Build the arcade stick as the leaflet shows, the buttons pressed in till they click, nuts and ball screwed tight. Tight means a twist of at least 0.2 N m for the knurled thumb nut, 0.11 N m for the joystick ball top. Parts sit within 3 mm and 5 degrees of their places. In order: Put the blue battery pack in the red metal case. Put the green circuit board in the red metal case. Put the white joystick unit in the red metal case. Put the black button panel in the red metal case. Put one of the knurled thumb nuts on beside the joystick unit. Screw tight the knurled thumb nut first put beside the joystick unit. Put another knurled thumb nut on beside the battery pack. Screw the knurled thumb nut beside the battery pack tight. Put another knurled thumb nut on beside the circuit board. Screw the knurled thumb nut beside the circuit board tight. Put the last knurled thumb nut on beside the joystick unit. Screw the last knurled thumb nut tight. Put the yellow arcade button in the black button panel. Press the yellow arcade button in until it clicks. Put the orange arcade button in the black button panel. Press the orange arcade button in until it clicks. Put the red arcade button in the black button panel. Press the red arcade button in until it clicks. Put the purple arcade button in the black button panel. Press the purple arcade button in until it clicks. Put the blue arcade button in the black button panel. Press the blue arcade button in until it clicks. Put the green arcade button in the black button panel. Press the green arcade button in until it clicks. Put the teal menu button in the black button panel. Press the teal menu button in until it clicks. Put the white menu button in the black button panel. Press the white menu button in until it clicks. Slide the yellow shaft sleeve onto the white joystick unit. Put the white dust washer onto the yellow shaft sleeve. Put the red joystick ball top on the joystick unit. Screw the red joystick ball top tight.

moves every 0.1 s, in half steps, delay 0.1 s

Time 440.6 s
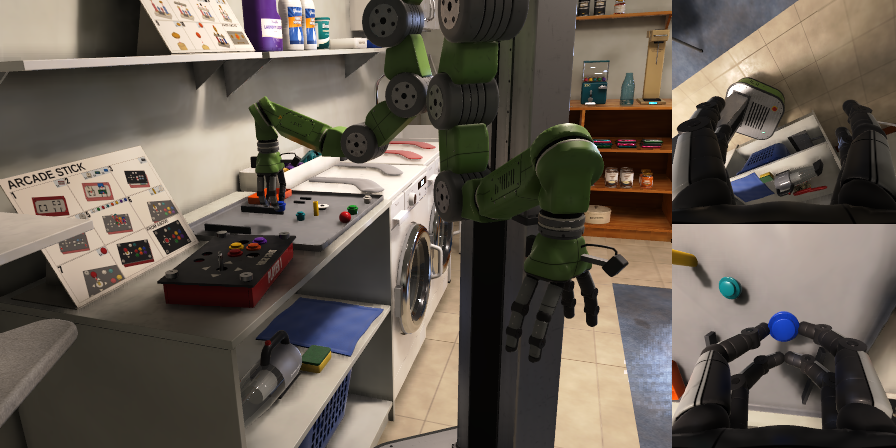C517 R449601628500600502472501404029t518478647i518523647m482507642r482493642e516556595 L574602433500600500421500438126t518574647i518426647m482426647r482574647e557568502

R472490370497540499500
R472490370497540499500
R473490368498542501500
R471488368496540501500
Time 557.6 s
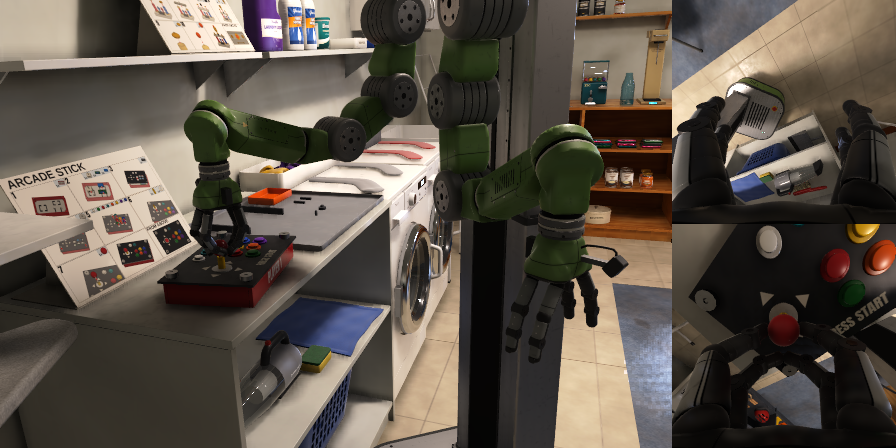C517 R437595519499600500590501543028t518478646i518522647m482505642r482492642e499549562 L574602433500600500421500438126t518574647i518426647m482426647r482574647e557567502

R484498501499612498500r500503499
R485498505500610500500
R486498507500610500500
R487498511500610500500
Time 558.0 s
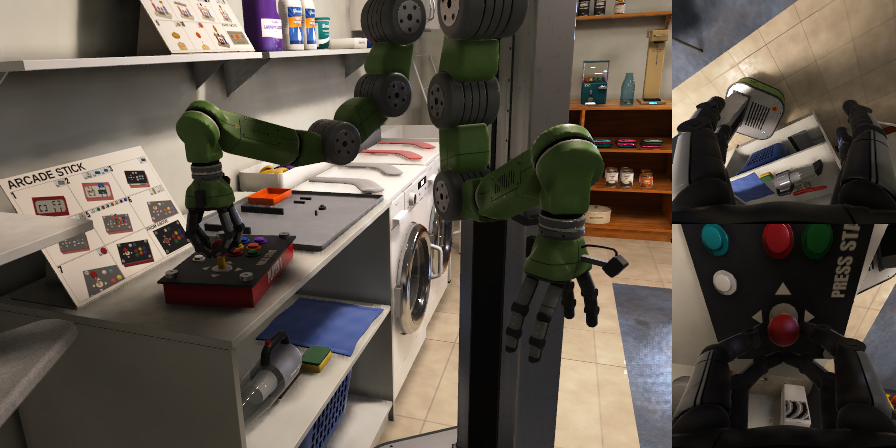C517 R433595519500600500593500462028t518478646i518522647m482505642r482492642e495549561 L574602433500600500421500438126t518574647i518426647m482426647r482574647e557567502

R490498514500610500500
R493498515501610502500
R496498518500612500500
R498498520498608501500
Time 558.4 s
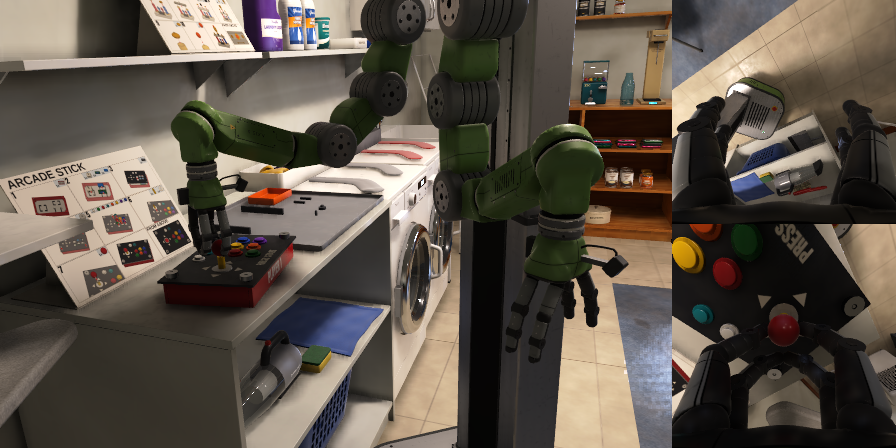C517 R431595522500600500524500403028t518478646i518522647m482505642r482492642e494551562 L574602433500600500421500438126t518574647i518426647m482426647r482574647e557567502

R500498517498588501500
R502498512500566500500
R503498508500536500500
hold
